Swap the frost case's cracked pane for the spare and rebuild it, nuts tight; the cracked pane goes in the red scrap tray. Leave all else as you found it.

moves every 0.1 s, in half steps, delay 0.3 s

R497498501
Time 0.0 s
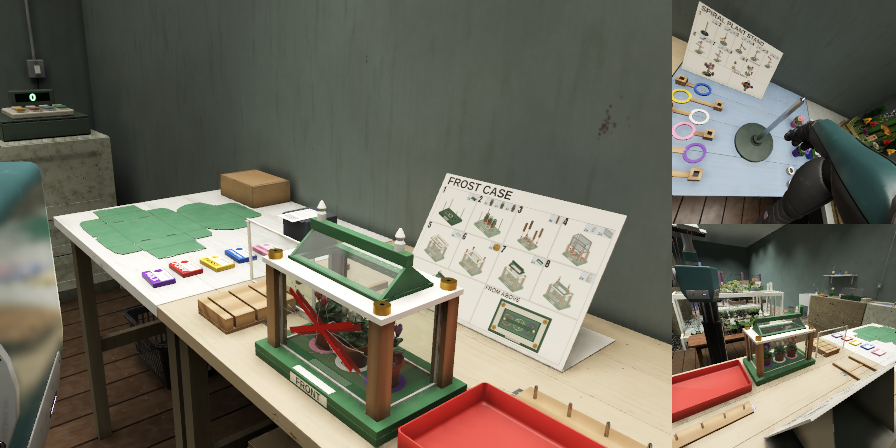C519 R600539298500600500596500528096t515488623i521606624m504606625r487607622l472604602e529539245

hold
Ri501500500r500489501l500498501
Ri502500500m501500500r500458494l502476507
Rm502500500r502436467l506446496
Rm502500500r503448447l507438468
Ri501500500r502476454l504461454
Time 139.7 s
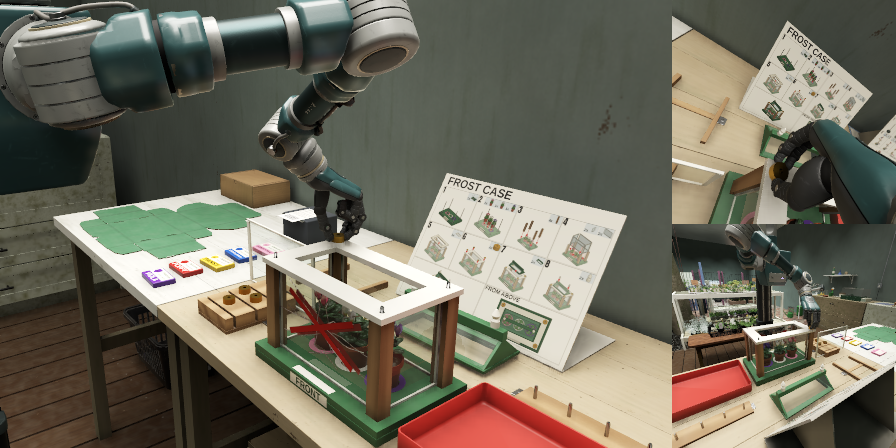C519 R500593510500600499586500552017t513531624i523563625m505563624r490543556l478542551e510501437

R497498503502502501500t499499500i500502500m500502500e504518489
R497498501502530501500i500501500e501522509
R498498499500574500500t501501499i500502500m500502500
R497498501500604500500t502496499i500505500m500504500r500499502l500499501
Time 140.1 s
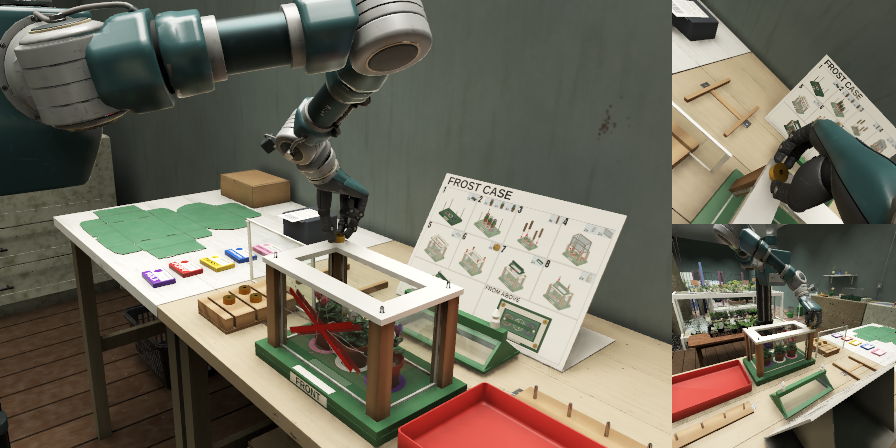C519 R500593511500600499567501575021t512528624i524564625m505564625r490543556l478542551e512500427

R495498503500616500500t503496500m501504501r500496503l501497503
R496498499500618500500m501504501r500499505l501498505
R497500497500616500500t501499501r500499504
R497500497500616500500r500501505
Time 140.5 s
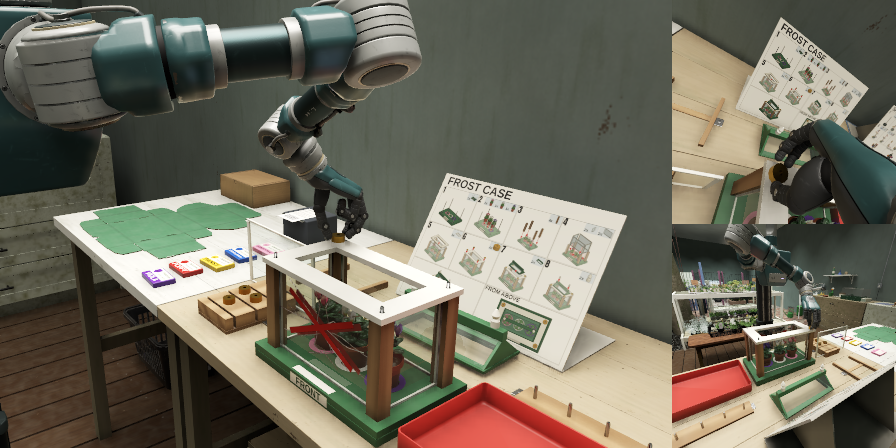C519 R501593511499600500596501527026t513526624i524568625m505567624r490543557l478541551e511505436

R495500496498616499500r500499505l500501503
R494502498497614501500e470530553
R494502498499614502500r500500502l500500502e472508546
R496498499500614500500r500500501l500500501e478500535
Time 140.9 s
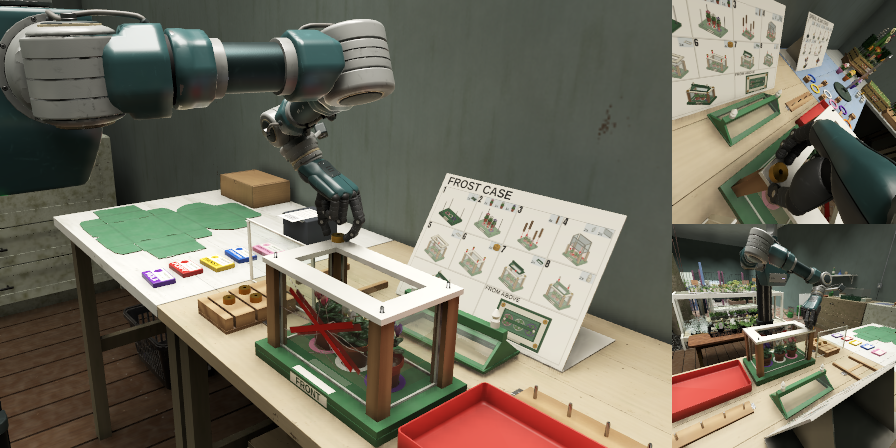C519 R501593511500600501583501444031t515524625i524570625m506570625r490541562l479539556e505513451

R498496499500612500500
R498498499500612500500l500500501
R499500497500614500500
R499500497502614501500
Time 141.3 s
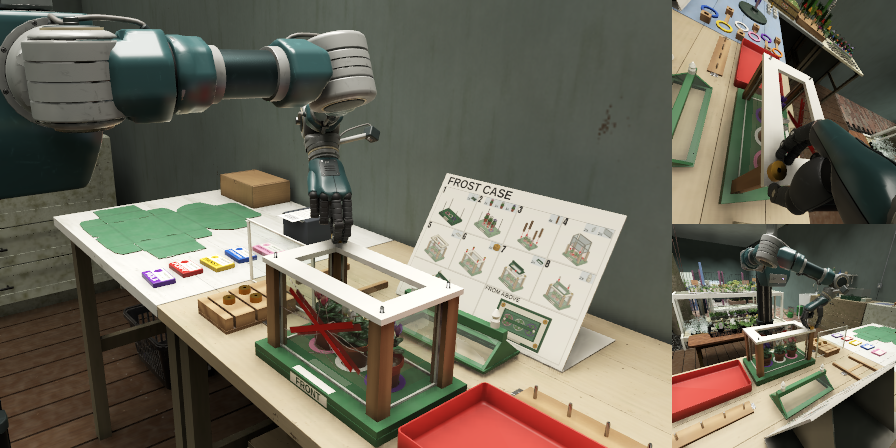C519 R501593511500600500511500401031t515524625i524570625m506570625r490540566l478540558e499517460

R496500499502612501500l501499501
R496500499500612500500
R496500499500614500500
R498500499503614499500
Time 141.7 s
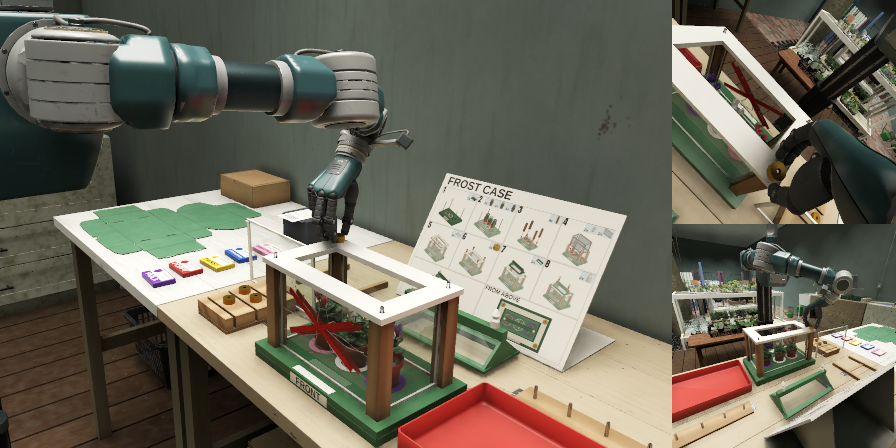C519 R501593511500600501432500427031t515524625i524570625m506570625r490540566l478540559e501523456

R499500497503614499500
R496500499502614501500t500502500i500501501m500499500
R496502501502612501500t501508499i500498500m500497499r500500499l500500499
R496500501503586499500t500503500i500499500m500498500r500500501
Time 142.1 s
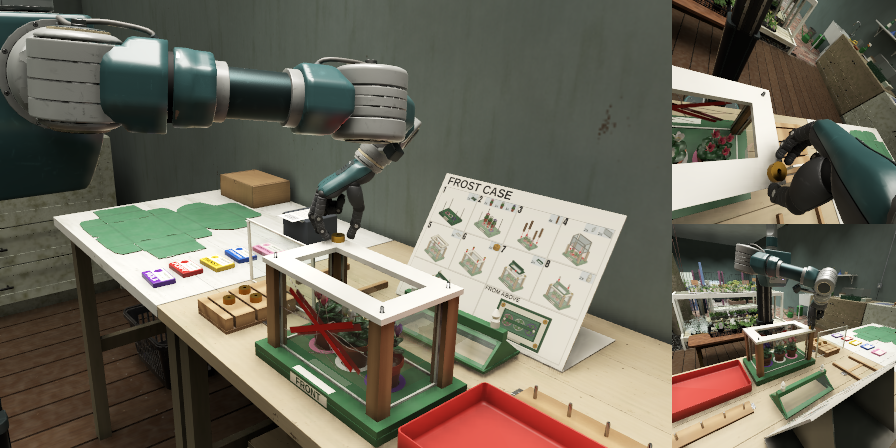C519 R501593511501600500400501504031t515524625i524570625m506570625r490540566l479539560e509525439

R494498500503540499500t500505500i500494500m500495500r500500501
Rt500504500r500500501
Rt500499500i500495500m500495500
Rt500500499i500494500m500495500
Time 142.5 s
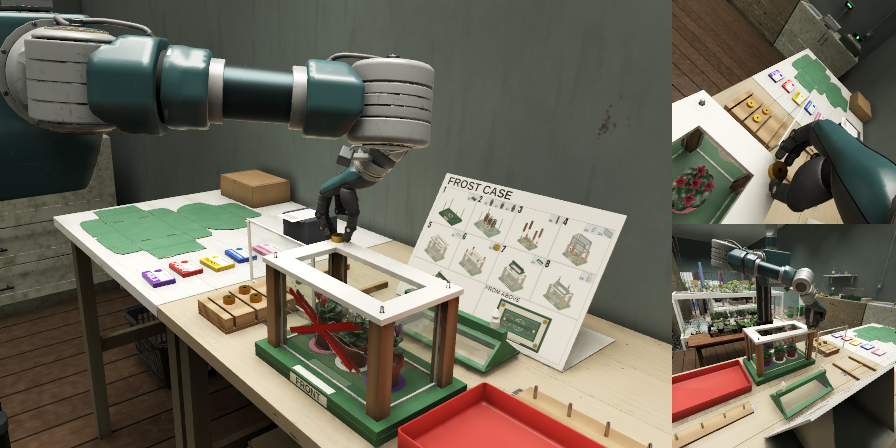C519 R501593510500600500427500568025t515528624i524569625m506568625r490540566l479539559e514523419

Ri500494500m500495500
Ri500499500m500497500
R498500499500474500500t501510498i499497498m500498498r500500499
R499500497498430499500t502517496i499495497m500495497r500500497l500500498
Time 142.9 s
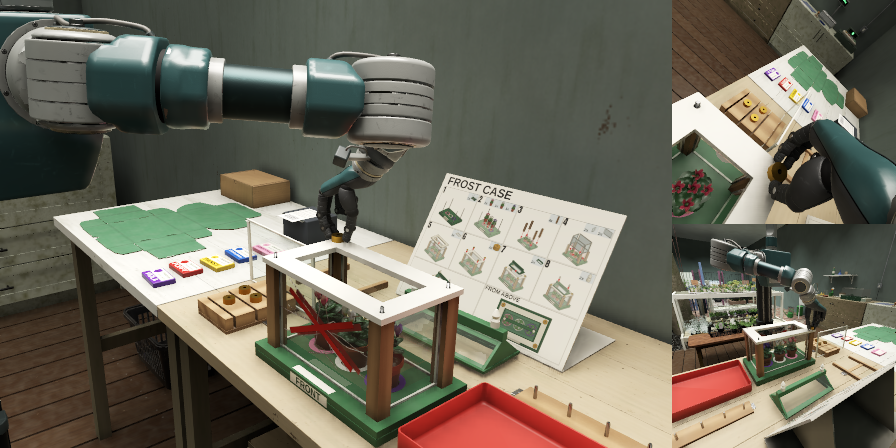C519 R501593511500600500427500568021t515527625i524564626m506563625r490540566l479539559e514523418

R496500499498398499500t502517496i499492497m500493497l501500497
R494500500500386500500t501513497r500500497
R494500500500384500500t501512497r500500497l501501497
R494500498498384499500t500512497m499494498r500500497
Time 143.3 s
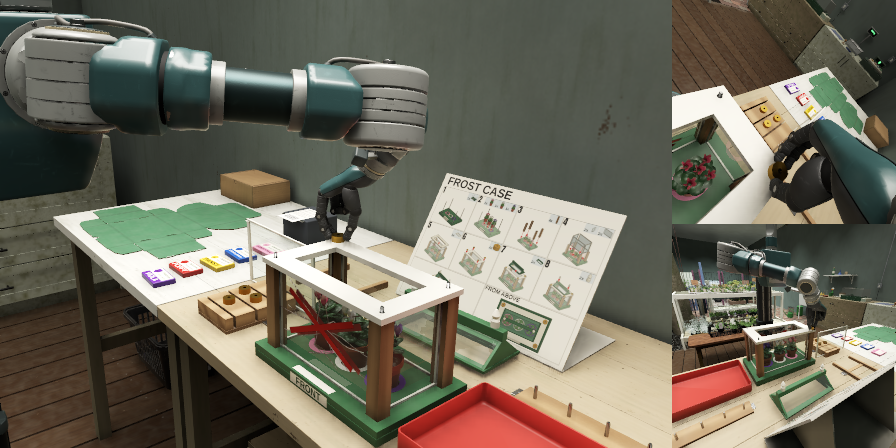C519 R501593511500600500408500540018t515530624i524563625m506562625r490540565l479539558e513525424

R496500499499386497500r500500497l500500498
R496500499499386497500t500512497i499493498m500495498r500500497l500500498
R496498499499384497500l500500498
R496500499499384497500r500501497l500501498
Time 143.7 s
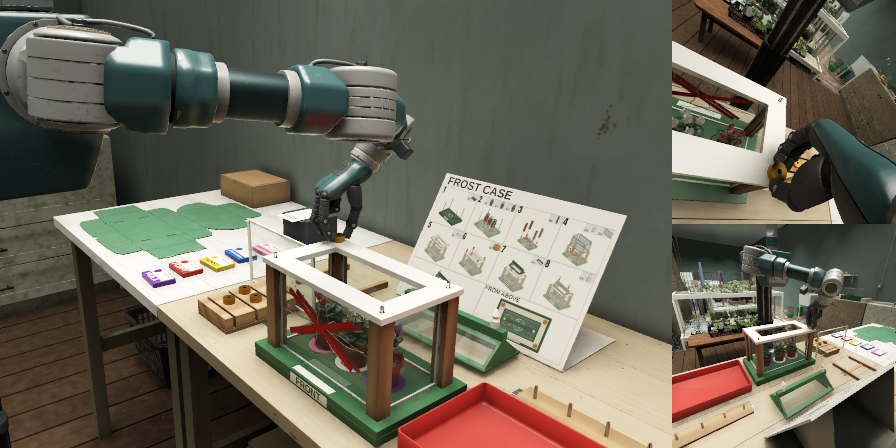C519 R501593511499600501410500456017t515529624i524563625m506561625r490540561l479540555e507526446

R498500499499386497500
R498498499499386497500e492464516
R497498501499384497500t500511497r499501499l500501499
R497498501499384497500
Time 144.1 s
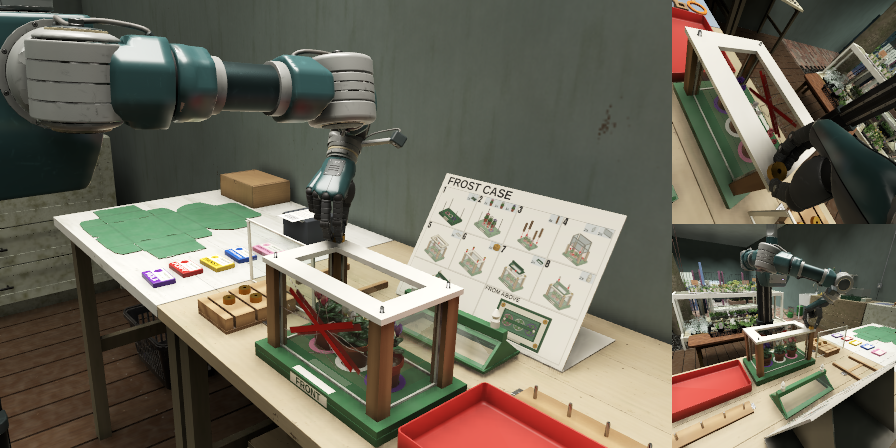C519 R501593510499600501464501407017t515529624i524563625m507561625r490540559l479540553e500523458

R499500502501386498500
R499500502500386500500r500501499l500501499
R499498504500386500500
R499498504501386498500
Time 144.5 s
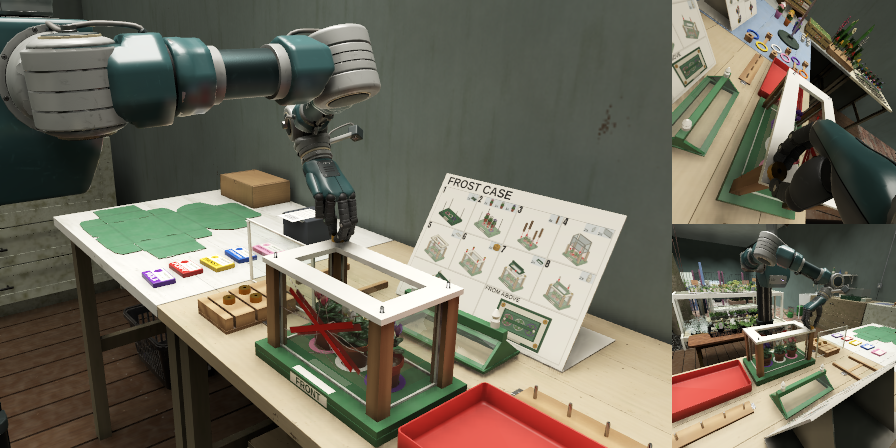C519 R501593510500600500548500412018t515530624i524563625m507561625r490541557l478541551e500515458

R499498504501386498500
R499498504501386498500e526464429
R497500503500386500500
R497500503498386499500e527494406
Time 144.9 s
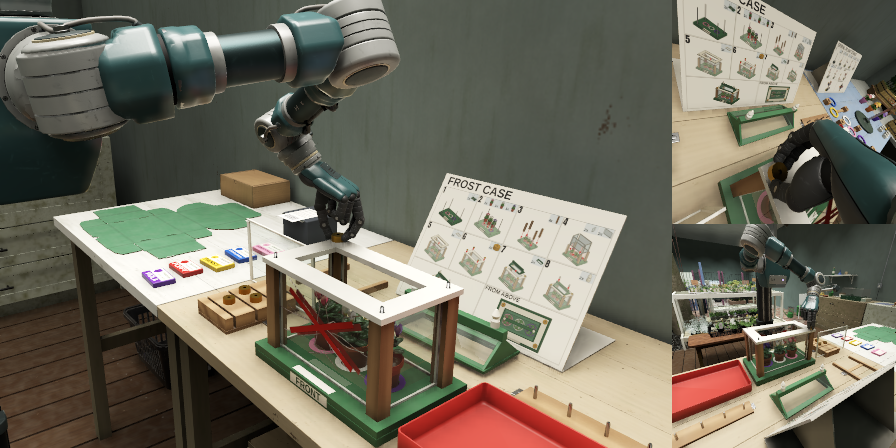C519 R501593510500600500600500490018t514529624i524562625m507561625r490542556l478542551e505506448

R497498503501414498500t501506499i499498500m500498499e523514419
R497498501503460499500t500501500i500501500m500501500
R497498503502518501500t499499500i500501500
R495498503500572500500t499499500i500502500m500502500
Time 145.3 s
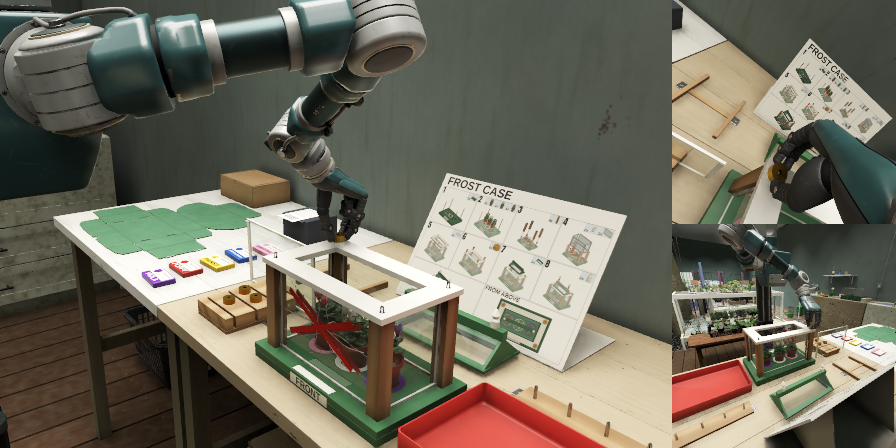C519 R501593510500600499574501567018t514529624i524562625m507561625r490542556l478542551e511501431

R495498503500604500500t500499500i500502500m500503500e482520578
R496498501500616500500t501498500i500503500m500503500
R496500499500618500500t501496500i500505500m500507500r500500503l500498503
R495500496500618500500t501496500i500505500r500499504l500499503
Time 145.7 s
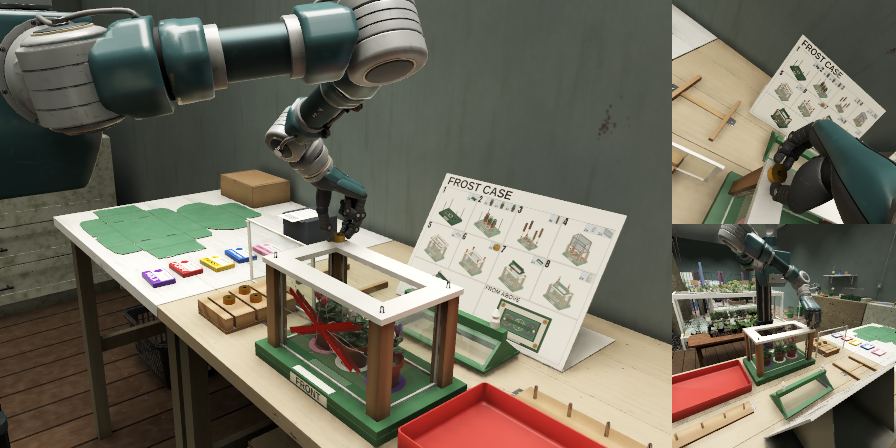C519 R501593511500600500588500547022t513526625i524563625m507563625r490542556l478542551e511504431

R495498496500616500500t501499500r500498508l501498506
R495498496500616500500m500501500l501499503
R494500498499616502500l500500502e473532548
R496502499499614502500t501501500r500500502l500500502e474516546
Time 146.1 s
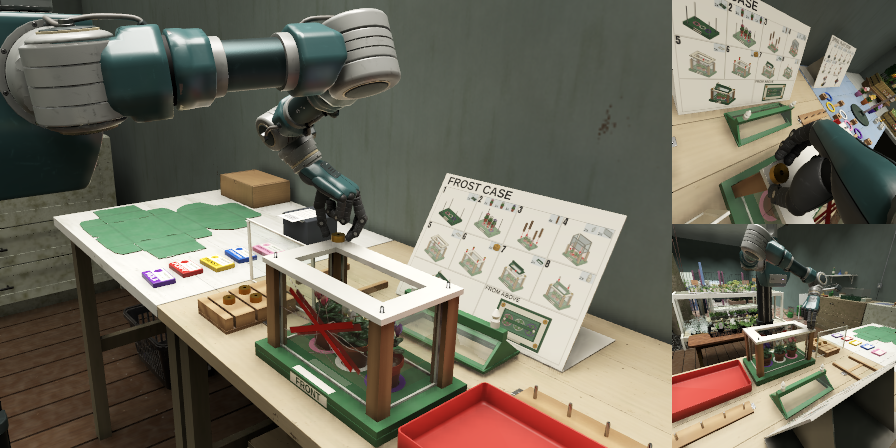C519 R501593511500600501593501463032t514522625i524569625m507570625r490541559l478541553e506510448

R496500499498612499500r500500502e477510537
R496498499500612500500e486516523
R496496501502612501500l500500502
R498498499500614500500
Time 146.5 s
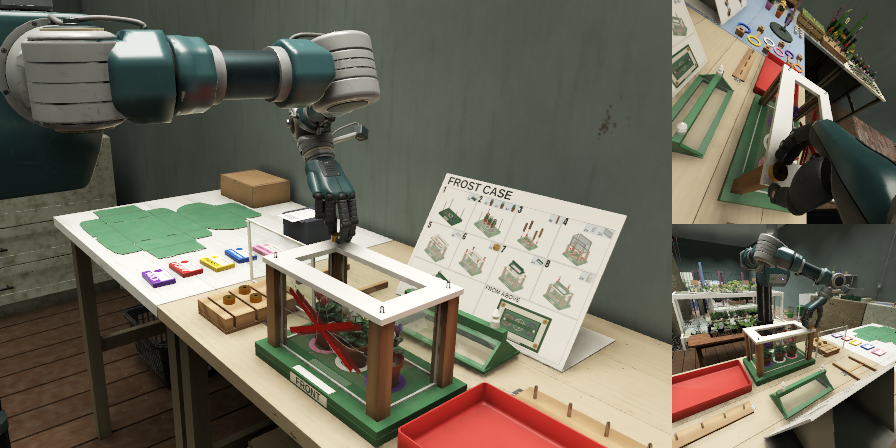C519 R501593510500600500532500405031t515524625i524570625m507570625r490540565l478540557e501517458

R499502497500614500500
R499500497502612501500l501499501
R497500497502612501500e535508438
R497500497500614500500
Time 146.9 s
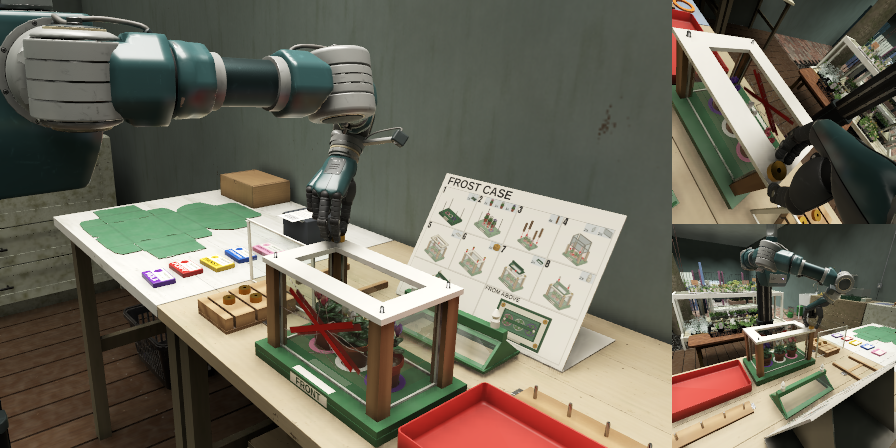C519 R501593511500600500449500414031t515524625i524570625m507570625r490540566l478540559e500521459

R498498499500614500500e539512403
R496500499502614501500
R496500499503614499500t500503500i500499500m500499500
R496500501503612499500t500507499i499497500m499496499r500500499l500500499
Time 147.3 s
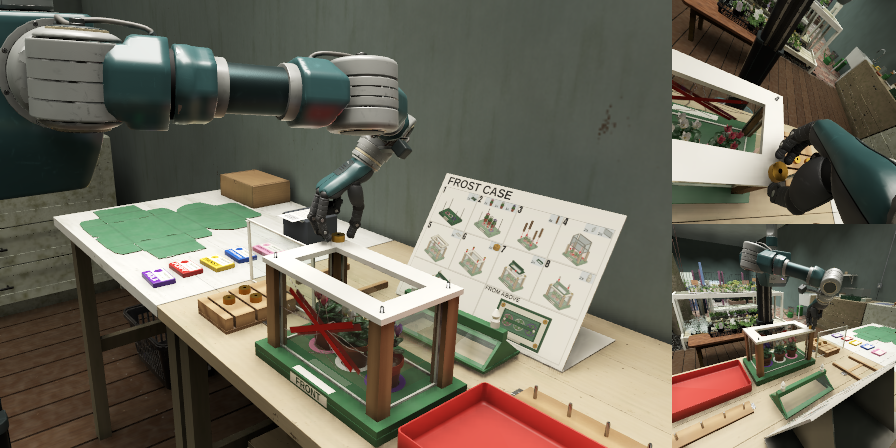C519 R501593511500600499402500483031t515524625i524570625m507570625r490540566l479539560e507523445

R493500502503586499500t500505500i500495500m500495500r500501500l500501500
R493498502503540499500t500505500i500495500m500495500
Rt500503500i500495500m500496500
Rt500499500i500495500m500495500
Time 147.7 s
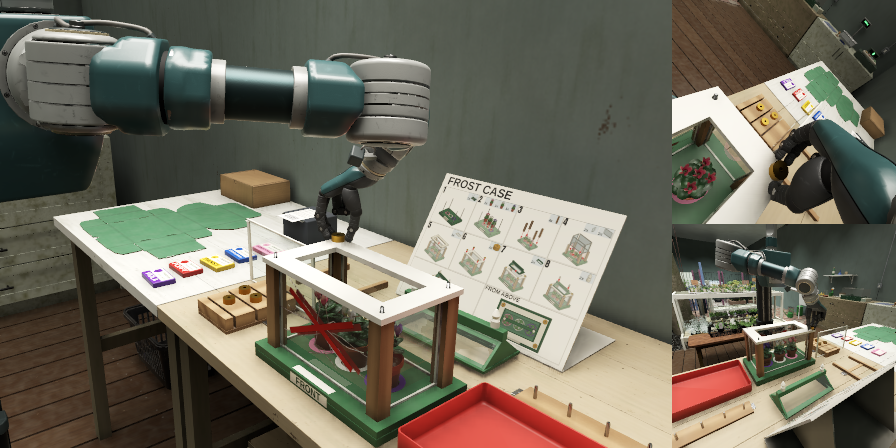C519 R501593510500600499421500561025t515528624i524568625m506568625r490540566l479539559e514523423

Ri500499500m500495500l500499500
Rm500495500r500499500
Rt500505499i499498499m500500499
Rt501510498i499495499m500498499r500500498l500500498
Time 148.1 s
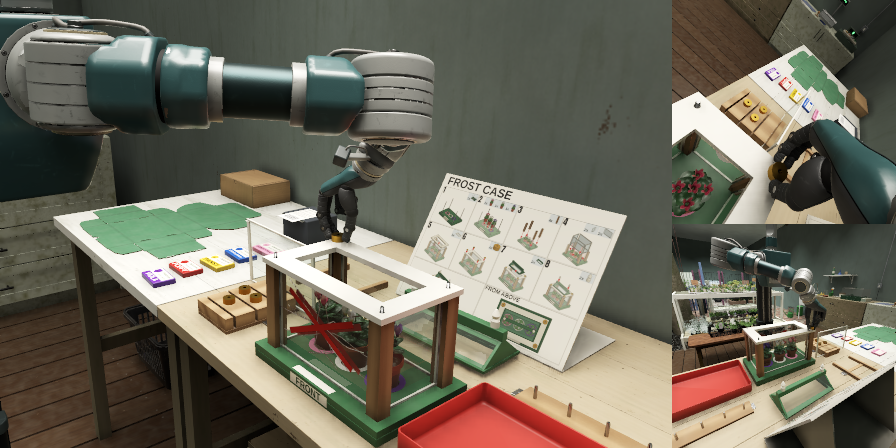C519 R501593511500600500427500568020t515527625i524563626m506562625r490541566l479540560e514522419

R499500497r500500497l501500497
R499500497t501509498m500496499r500500497
Rt501509498i499494498m499495498r500500497l501501497
Rr500500497
Rt501510497i499493498r500500497l500500498
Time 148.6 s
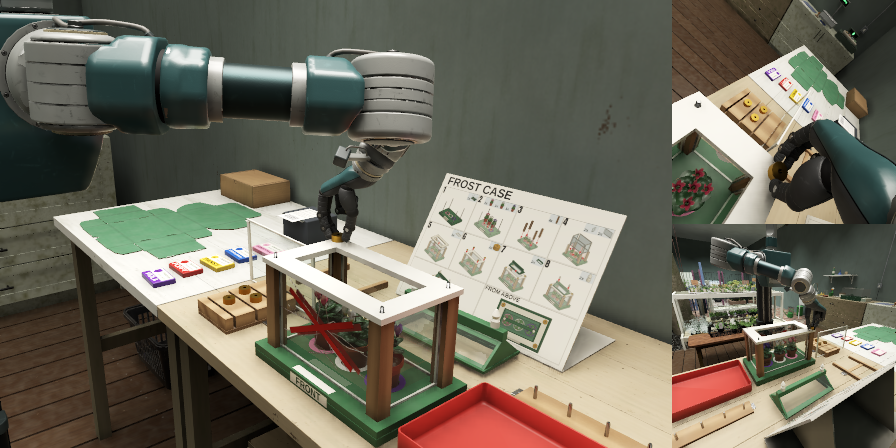C519 R501593510500600500427500568019t515529624i524563626m507562626r490540564l479539558e514522419

Rt501511497m500495497r500500497l500500498
R498500499500494500500t501512497i499492498m500494497l500500498
R498500499500454500500r500501497l500501498
R496500499498410499500t501511497l500501498
R496500499498388499500
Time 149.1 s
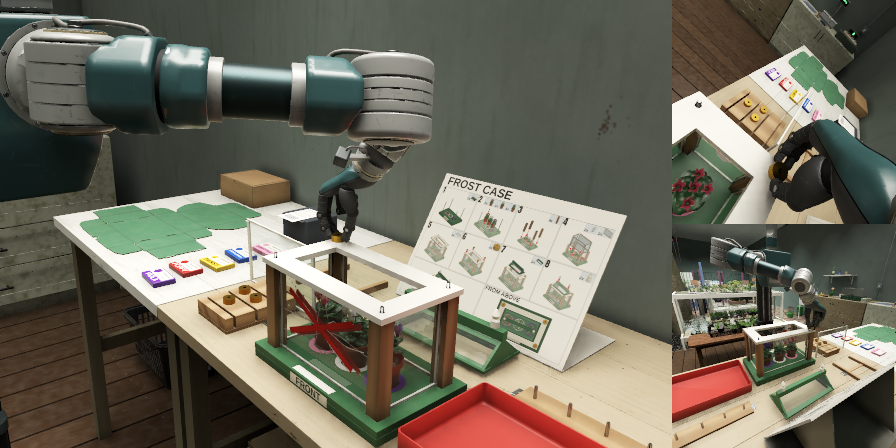C519 R501593510500600500427500568018t515530624i524563626m506562625r490540560l479539555e514522418

R496500499498384499500r499501499l500501499
R495500496500384500500
R497500497498386499500
R497500497499386497500r500501499l500501499
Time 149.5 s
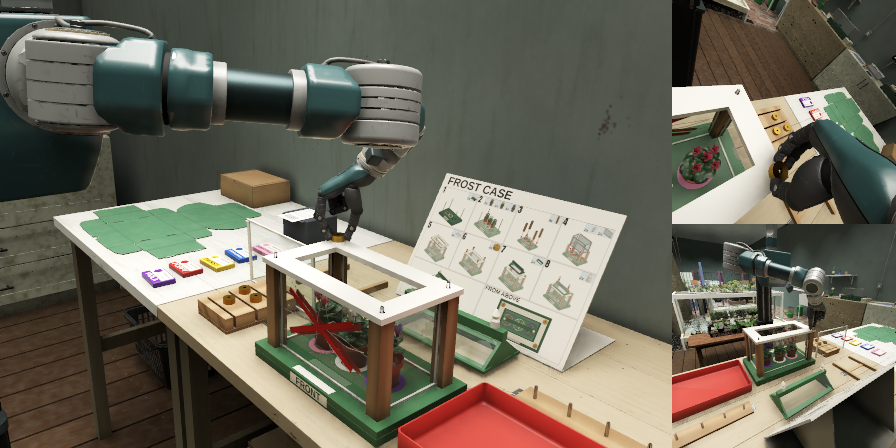C519 R501593511500600500402500519018t515530624i524563626m506562625r490541558l479541552e512525432

R497498497499386497500e463482574
R499498497498386499500
R498498499498386499500
R498498499500386500500
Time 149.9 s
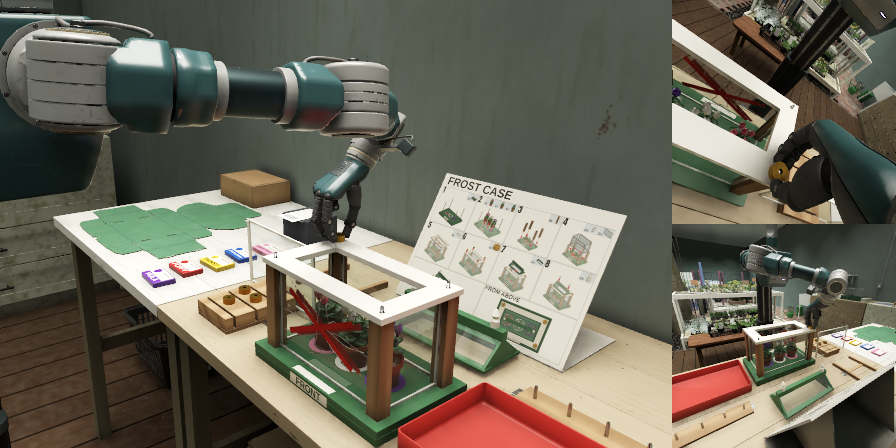C519 R501593510500600501422501438018t514529624i524562626m506561625r490542557l478542551e504525452

R498498499500386500500
R498498499501386498500
R500498500499386497500t502513497m500496499r500501499
R500498500498388499500
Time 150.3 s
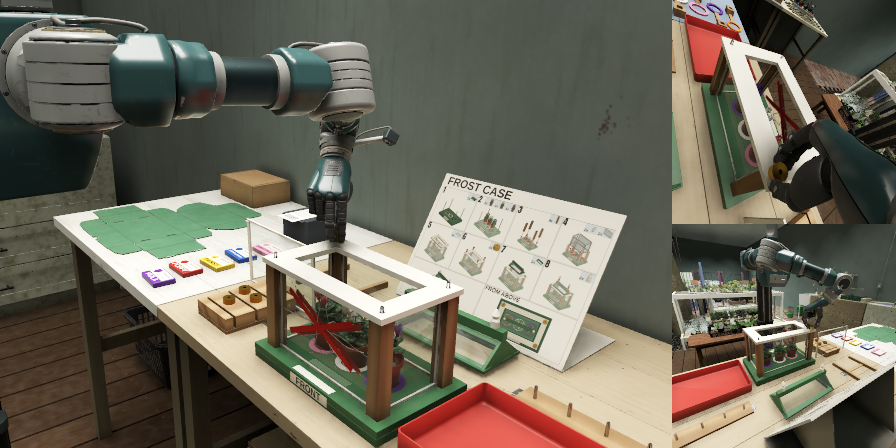C519 R501593510499600500496500400018t514529624i524562626m506561625r490542556l478542551e500519459

R499498502500388500500e519456462
R499498502500386500500
R499498502501386498500
R499498502501388498500
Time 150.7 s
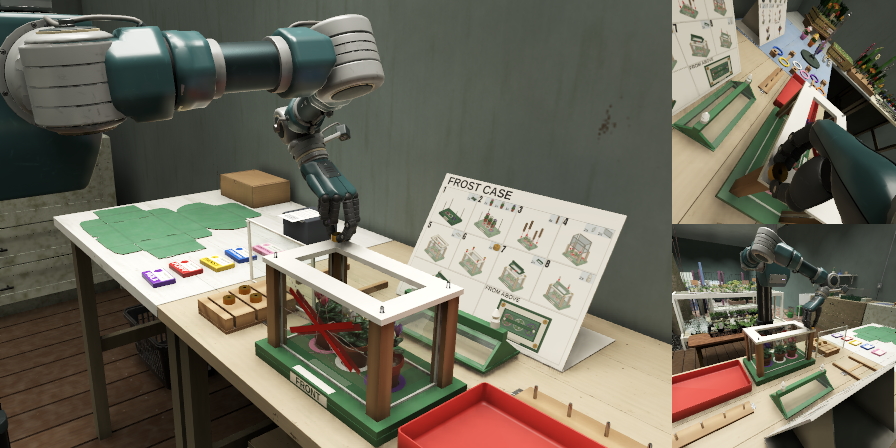C519 R501593510500600500573500432018t514529624i524562626m506561625r490543556l478542551e502511455

R499498502499388497500
R499498502498386499500
R499498502500394500500t501510498i499495499m500497499e524500409
R497498501503436499500t500503499i500498499m500499499
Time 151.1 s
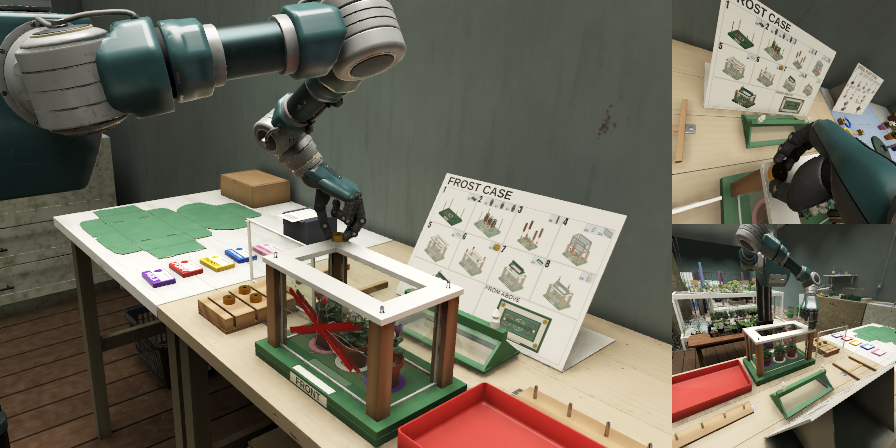C519 R501593510500600500599500511018t515529625i524562626m506561625r490543556l478542551e507502442

R497498501503488499500t500499500i500500499m500501500
R499498504500548500500t499498500i500500499m500501500
R497496503501594503500t499498500i500501500m500502500
R497496501502612501500t500498500i500503501m500503500
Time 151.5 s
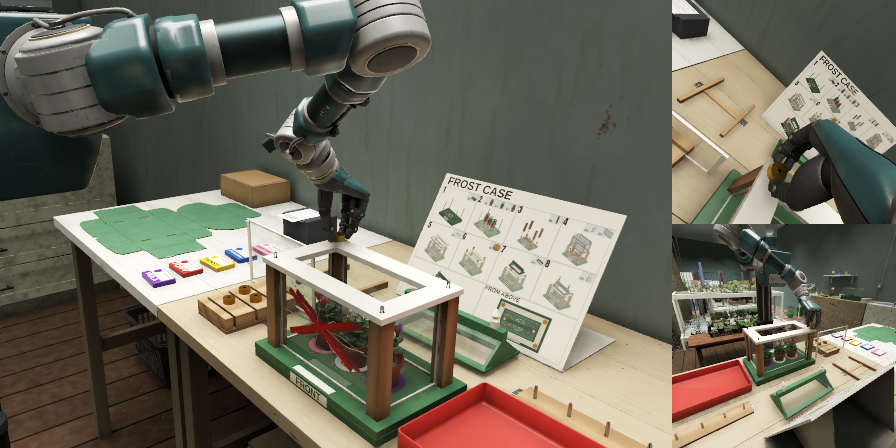C519 R501593510500600500568500573018t516529625i524563626m506561625r490543555l478542551e512501426

R497498501500616500500t501496500i500507501m500507500r500499501l500499501
R496500499500618500500i500506500m500507500r500499502l501497503
R496500499500618500500t500499499m500505500r500499505l500499504
R496500499500616500500r500499504l501498504e471538562
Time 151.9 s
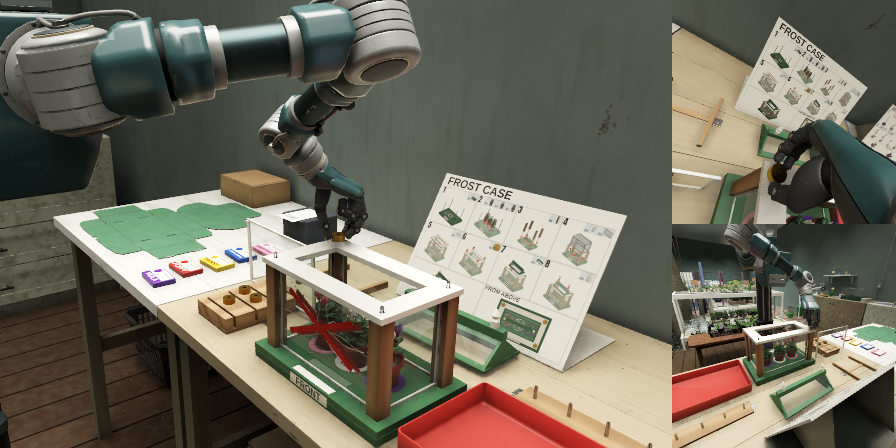C519 R501592510500600500596500527023t515525625i524564625m506563625r490543555l478542551e510505438

R494500498499616502500t500501500r500499506l501499505
R494500498499614502500r500499505l500500503
R496500499500614500500r500499505l500500503e478520535
R498500499500614500500r500500502
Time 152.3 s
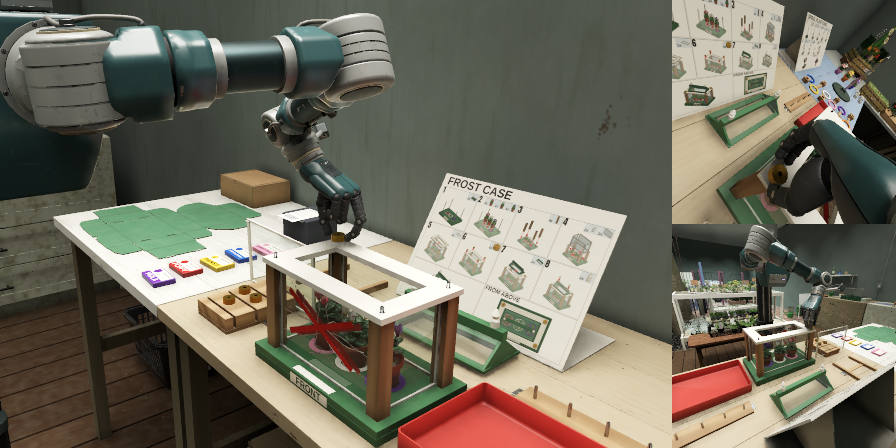C519 R502593510500600500583500444032t515523624i524570626m506570625r490541560l478540554e504512452

R497498501500612500500r500500502
R496502499500612500500r500500501l501500501
R497500497500612500500
R497500497502614501500
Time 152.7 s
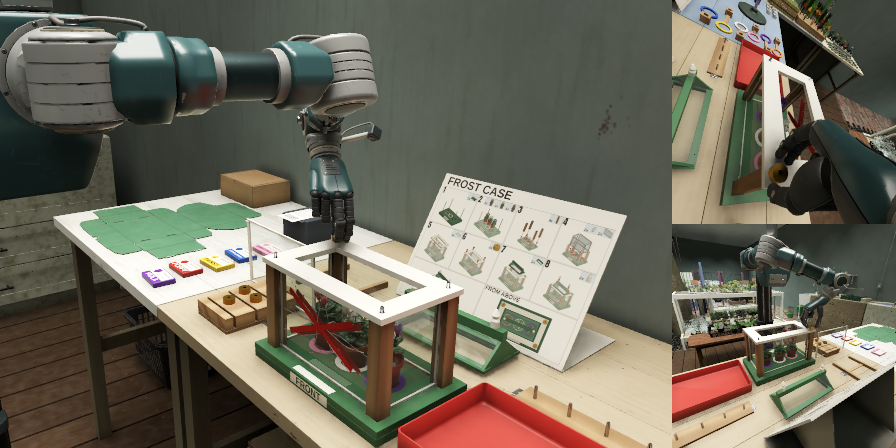C519 R501592510500600500510500401032t515523625i524570626m506570625r490540565l478539558e500518459

R499500497502614501500
R499498497500612500500e535506432
R496500499501612498500
R497500501501614498500e535514400
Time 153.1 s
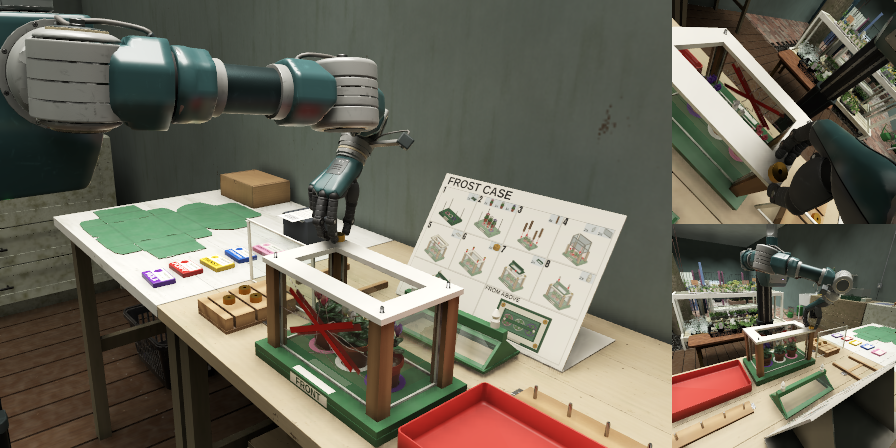C519 R501593510500600500431500427032t515523625i524570626m506570625r490540566l479539559e502525454

R498500499502614501500t500503500i500497500m500498500
R498500499503614499500t500505499m500499500r500500499
R496500501503606499500t500503500m500498500r499500500
R494498500503564499500t500505500i500494500m500495500
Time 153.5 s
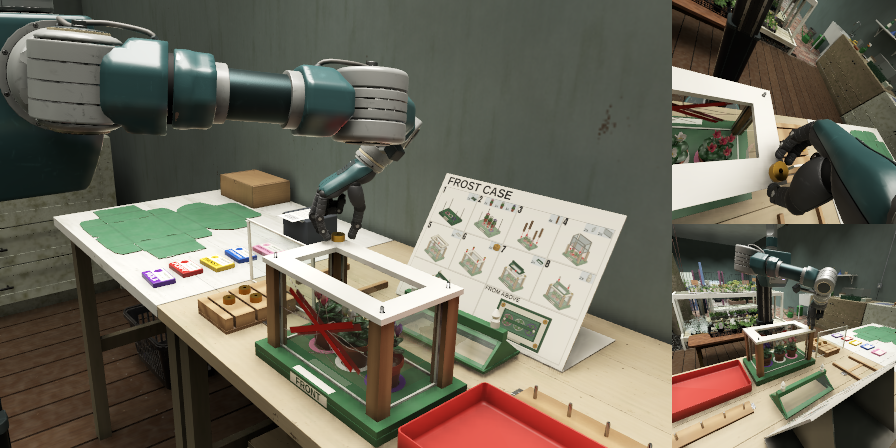C519 R501593510500600499400500504032t515523625i524570626m506570625r490540566l479539559e510526436

R494500500503522499500i499499500
R497500503t500504500m500495500
Rt500504500m500502500r501500500
Rt500504499i500495499m500499499
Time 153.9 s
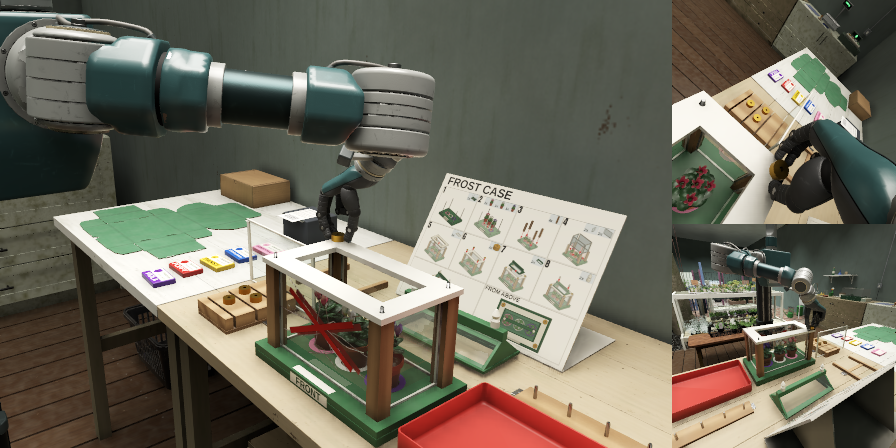C519 R501593510500600499427500568025t515527624i524567626m506567625r490540566l479539559e514525418

Rt500506498i500493499m500498499r500500497l500500498
Rt500504498i500494499
Rt500505499i499494499r500500497l500500497
R496500499500474500500t500507498m500497499r500500497
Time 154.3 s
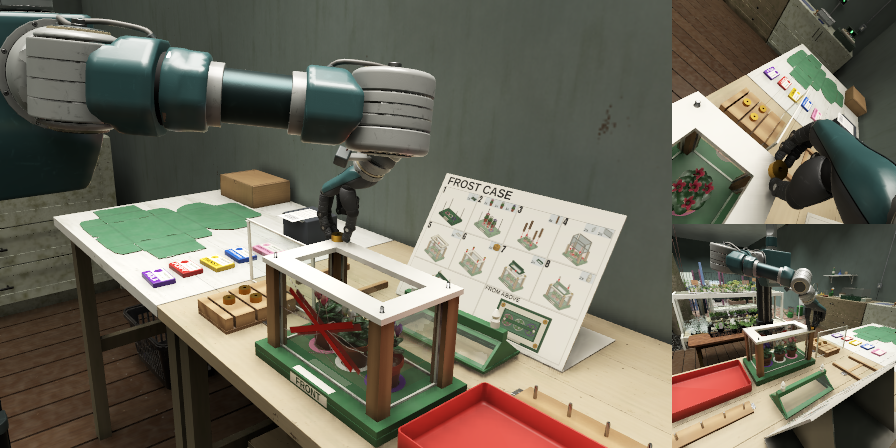C519 R502593510500600500428500569020t516531625i523567626m506565625r490540566l479539559e514525417

R496500499498428499500t501508498i499494498r500500497l501501498
R497500501498396499500r500500497l501501498
R495500503498386499500r500500497l501501498
R496498501500384500500t501508498l500500498
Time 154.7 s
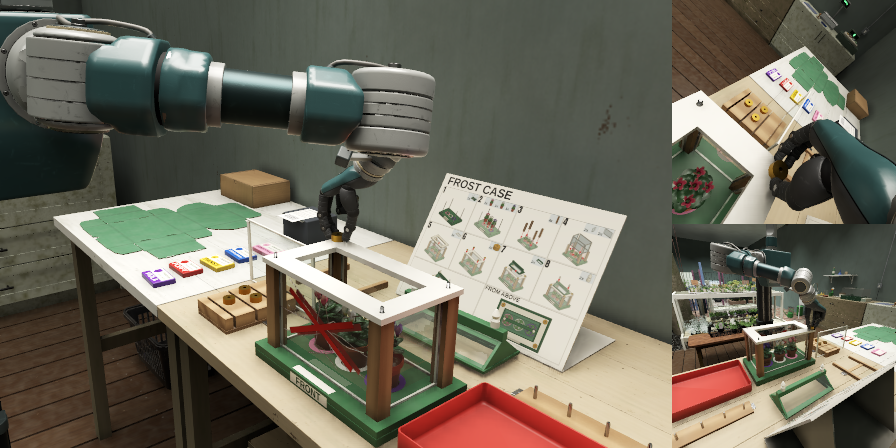C519 R501593510500600500423500564019t515531624i524565626m506564625r490540563l479539556e514526419

R496498501500384500500t501510497i499493498m500497499r500501497l500500498
R496498501499386497500t501511497i499492498l500500498
R494498500499386497500m500496499l500501498
R494498498499384497500r500501499
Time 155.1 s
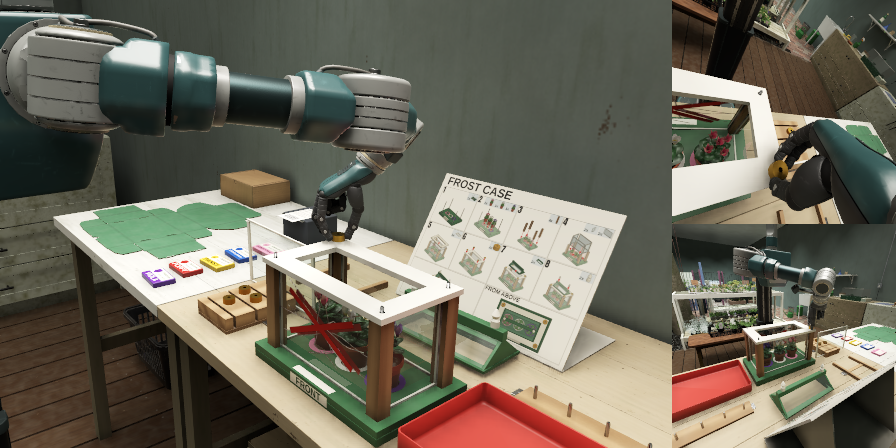C519 R501593511500600501401500487018t516531624i524565625m506563625r490540559l479540554e509528440

R496496501499384497500t500512497m500497499e473468550
R496496501499386497500r499501499l500501499e480450534
R496496501499386497500
R496498501499384497500
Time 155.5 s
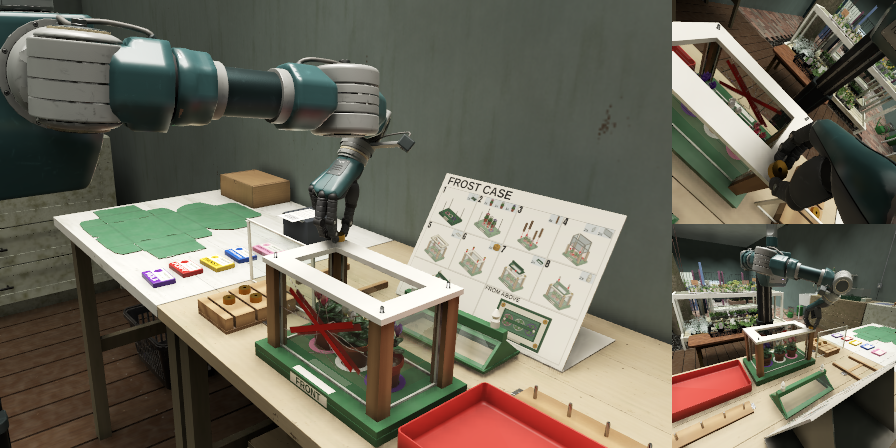C519 R501593511499600501445500416018t516531624i524565625m506562625r490541557l478541552e501525456

R496498499501384498500t500511497r500501499
R498498499501386498500
R498496499500386500500
R497496501500386500500
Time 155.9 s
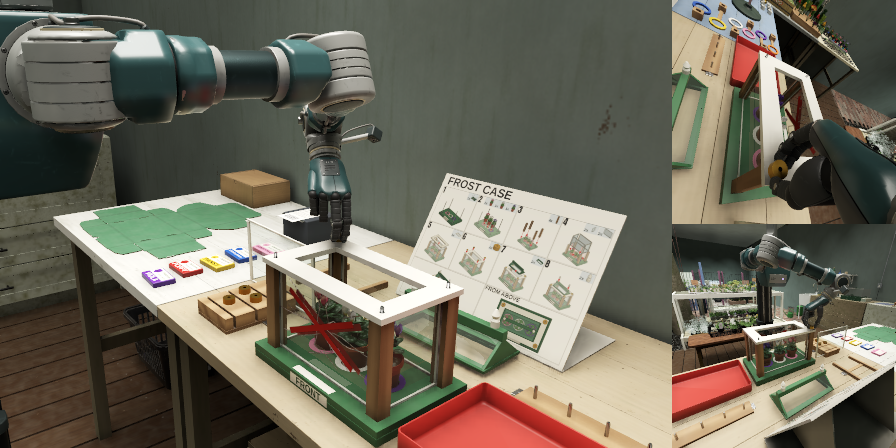C519 R501593511500600500528500404018t516532624i524565626m506563625r490542556l478542551e499516460

R497498501501386498500
R497496501501386498500
R497496501499386497500t503511497
R499498502499388497500
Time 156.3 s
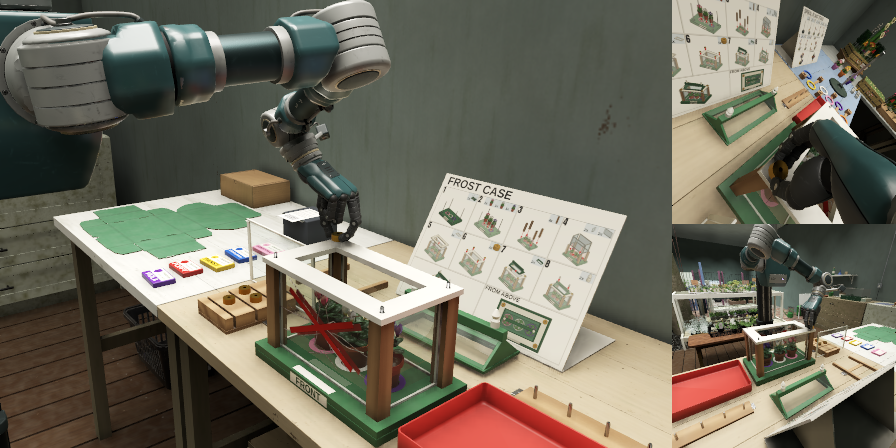C519 R501593510499600500591501459018t514532624i524565626m506563625r490543556l478542551e504507452

R499496502500388500500e525488405
R497496501500412500500t501506498i500496499m500498499
Rt499500500i500501500m500501500
R497496503502518501500t499499500i500501500m500502500
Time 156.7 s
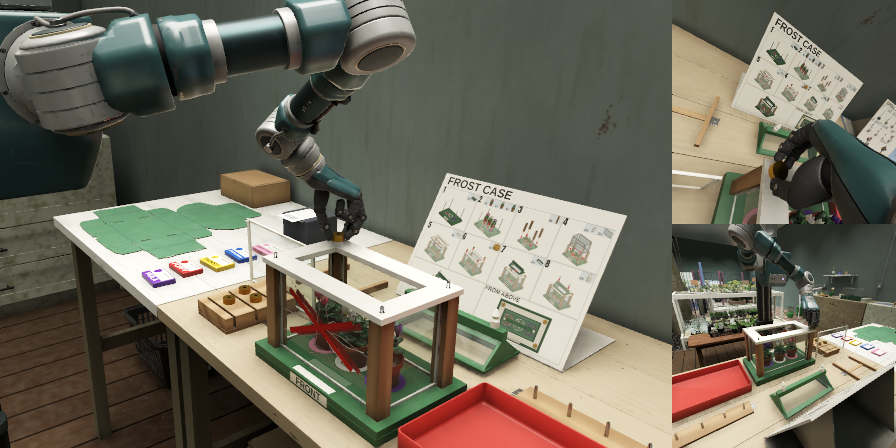C519 R501593510500600499591500542018t515531624i524564625m506563625r490543556l478542551e509500436

R497496503502572501500t499499500i500502500m500503500
R497498501500604500500t500499500i500503500m500503500
R496498501500616500500t501499499i500503500m500503500
R496500499500618500500t501496500i500504500m500504501r500500503l500498503
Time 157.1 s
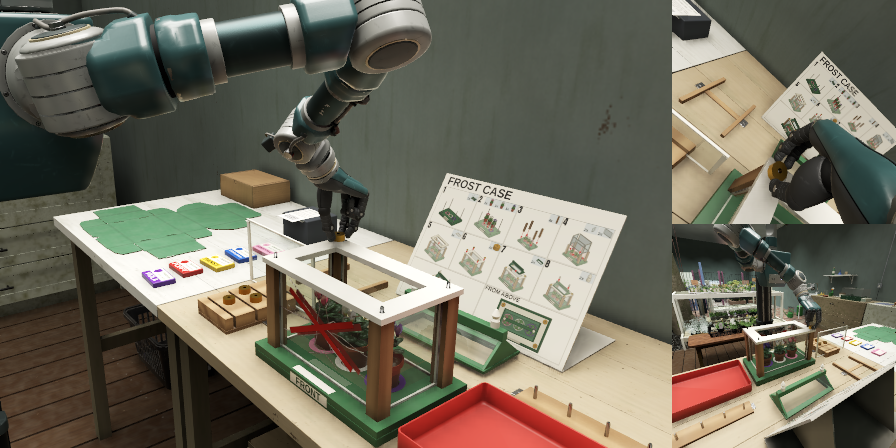C519 R501593510500600500573500569021t514529625i524565626m506564625r490543556l478542551e511500428

R497502497500616500500t501496500i500502500r500499503l500499503
R495500496500616500500r500498507l501498506
R494500498499616502500r500499504l500500504e473538554
R494500498499616502500r500500504
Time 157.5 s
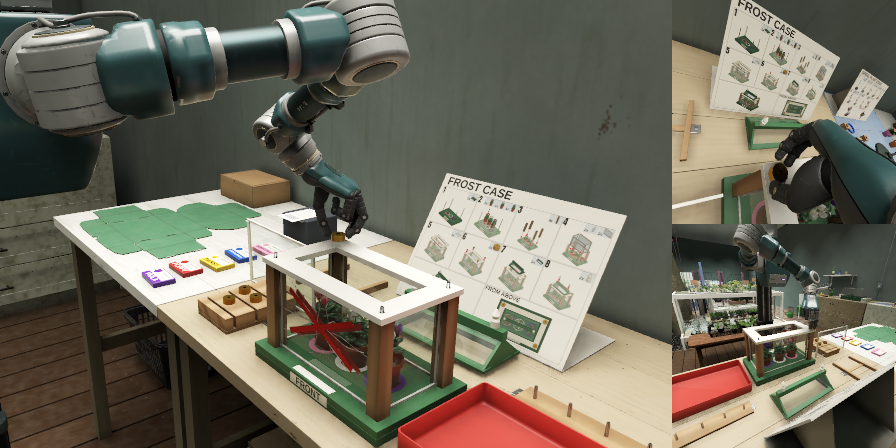C519 R501592511500600501600500495026t514527624i524569626m506568625r490542556l478542551e507506445

R496500499497614501500r500500503l500500502
R496500499497612501500r500500502e480520534
R496500499500612500500r500500502
R497498501501614498500r500500502l501500501
